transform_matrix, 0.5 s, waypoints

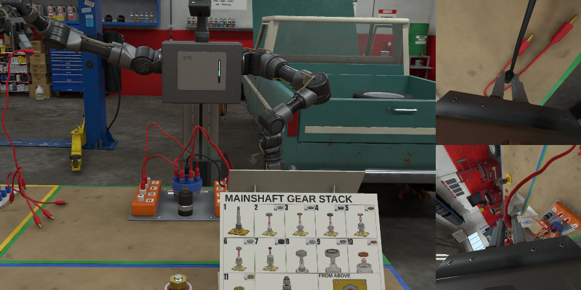R 537 -599 597, 68 55 -48, -45 -20 -87, 15. L 445 300 59, 1 16 -99, -100 5 0, 15. Base. Camera 2130 -23 697, -96 5 -26, 4 100 2
right matrix: 0.574 -0.451 0.684 0.537 -0.811 -0.197 0.551 -0.599 -0.113 -0.871 -0.479 0.597; gripper: 0.015
left matrix: -0.054 -0.999 0.009 0.445 -0.985 0.055 0.165 0.300 -0.165 0.000 -0.986 0.059; gripper: 0.015
base: 0.000 0.000 0.000

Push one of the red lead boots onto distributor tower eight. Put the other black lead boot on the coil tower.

right matrix: 0.576 -0.448 0.684 0.536 -0.810 -0.199 0.552 -0.597 -0.111 -0.872 -0.477 0.597; gripper: 0.000
left matrix: -0.054 -0.998 0.010 0.444 -0.985 0.055 0.163 0.300 -0.164 -0.001 -0.986 0.059; gripper: 0.000
